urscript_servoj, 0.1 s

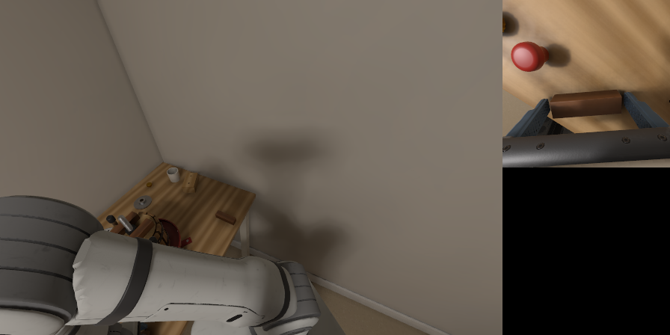R joints -73 36 131 -1 12 -8, 170 369 22, 0 0 -100, 99 -13 0, 108. Torso joints 508. Base. Camera -3 112 765, 65 -34 -68, -46 -89 0
servoj([-1.2820, 0.6351, 2.2880, -0.0096, 0.2163, -0.1441])
rq_move(5)
set_torso([0.508])
set_base([0.000, 0.000, 0.0000])

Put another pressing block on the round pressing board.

rq_move(98)
set_base([0.000, 0.000, -0.0002])
